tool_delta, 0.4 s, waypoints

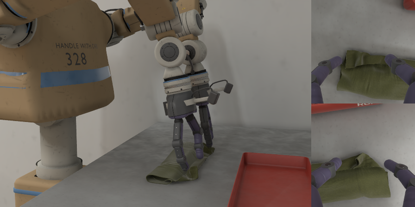R 80 237 789, 20 97 -10, -46 1 -89, 69, tips 0 -43 146, 0 42 147. L 145 237 978, 21 98 -5, -18 -1 -98, 69, tips 0 44 146, 0 -42 147. Base. Camera 286, 0 15 99, 100 0 0

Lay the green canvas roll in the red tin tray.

R490512484492492551503t500499500i500501500 L490486485507492447503t500501500i500499500 B500500500
